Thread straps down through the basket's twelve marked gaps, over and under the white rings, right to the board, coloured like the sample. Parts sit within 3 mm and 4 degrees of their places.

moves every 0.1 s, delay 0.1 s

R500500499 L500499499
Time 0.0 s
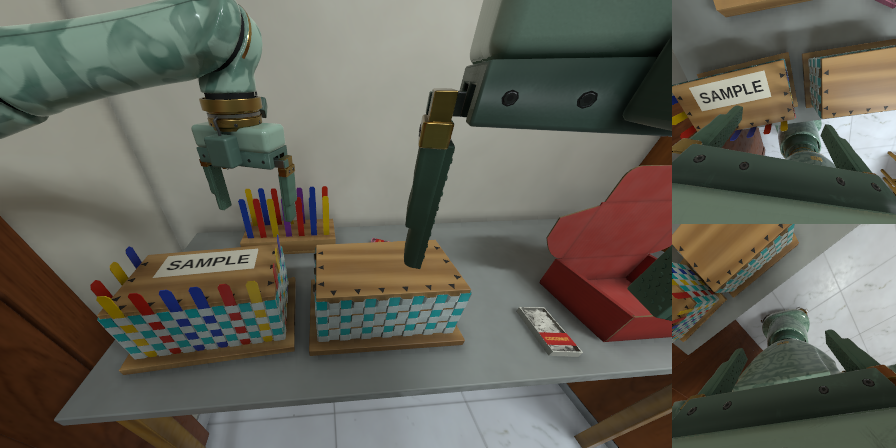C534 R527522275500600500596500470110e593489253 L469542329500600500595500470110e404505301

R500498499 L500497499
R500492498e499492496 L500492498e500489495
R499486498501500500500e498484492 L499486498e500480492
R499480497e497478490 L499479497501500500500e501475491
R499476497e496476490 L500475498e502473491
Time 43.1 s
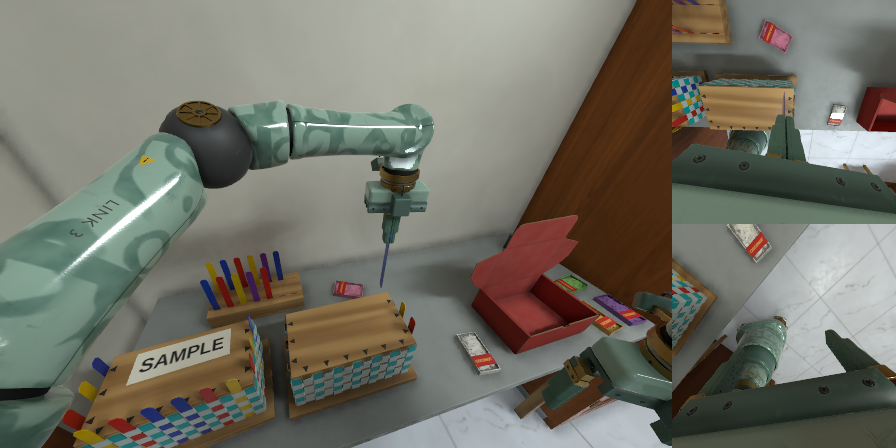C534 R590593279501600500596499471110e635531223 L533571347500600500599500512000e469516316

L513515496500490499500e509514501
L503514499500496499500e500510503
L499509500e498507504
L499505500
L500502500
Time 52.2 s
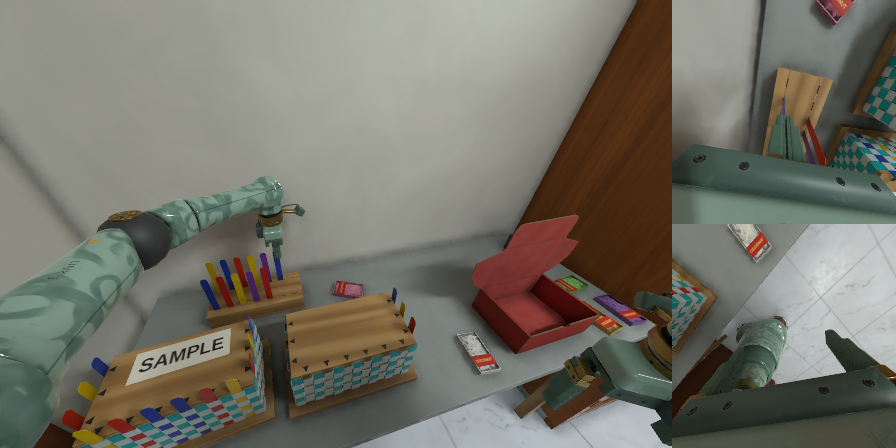C534 R590593279501600500596499471110e635531222 L456612385500600500525500403000e421549321

L501454498
L505450493
L511454487
L519466477
L527478468
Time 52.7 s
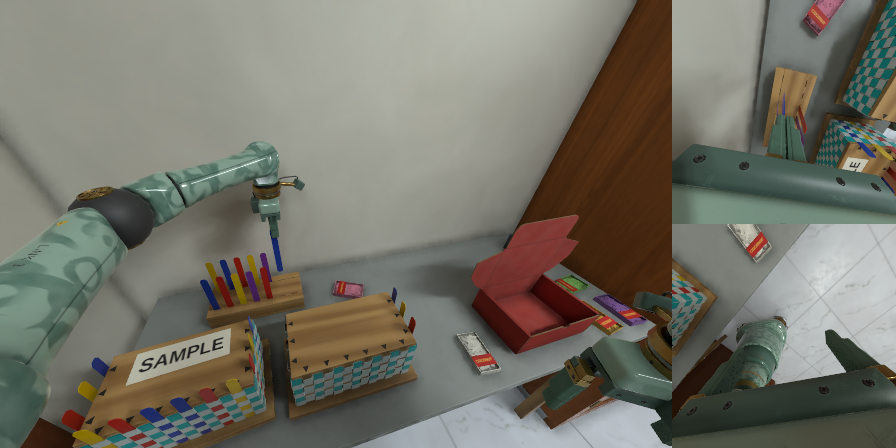C534 R590593279501600500596499471110e635531222 L459589381500600500525500403000e417538320

L531485462
L532488460
L533489459e500484498
L534489459e505485500
L534488459e508487501
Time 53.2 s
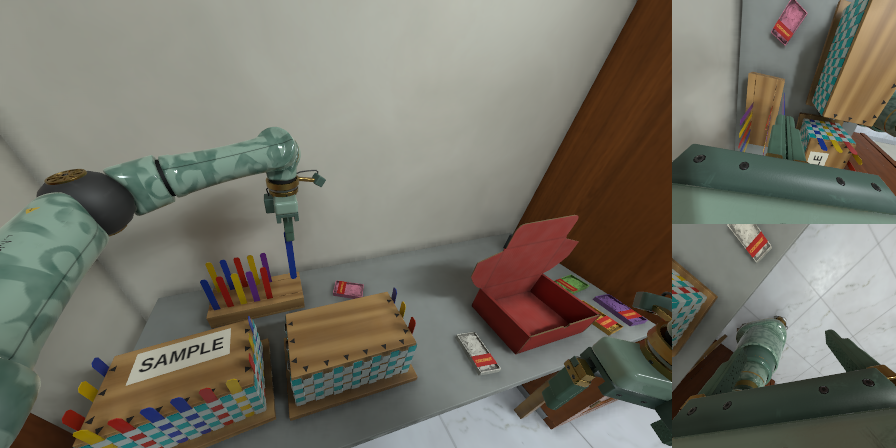C534 R590593279501600500596499471110e635531223 L476581361499600501525501403000e416531319

L534489459
L534489459
L534489459500500499500
L534489459
L534490459
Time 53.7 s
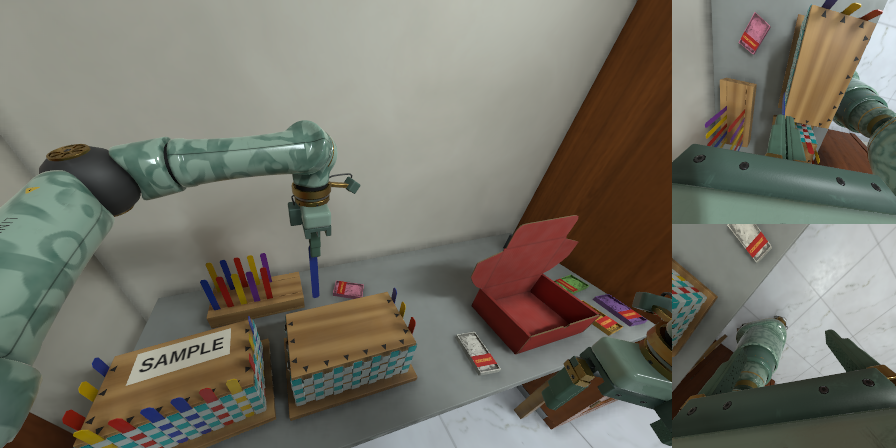C534 R590593279501600500596499471110e635531223 L494575339500600501525501403000e424524321

L534491459
L534492460
L533495459
L532498461
L525505469
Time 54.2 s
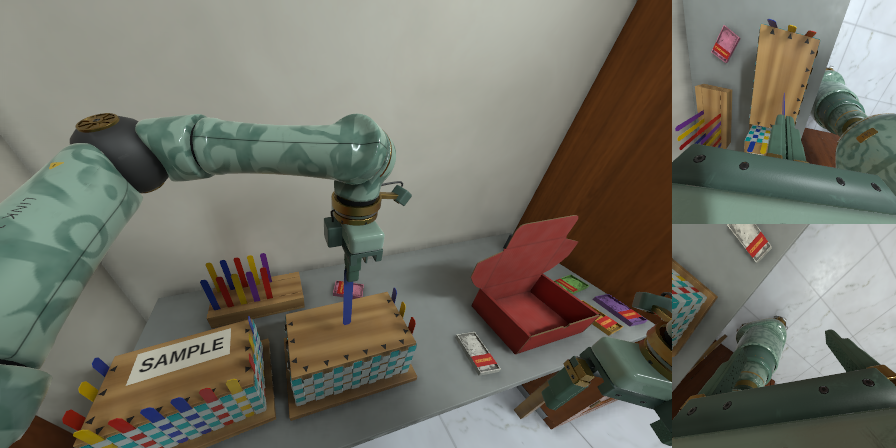C534 R590593279501600500596499471110e635531223 L511572317500600501525501403000e441516321

L517512479
L508515490
L502513497
L500510499
L500506500
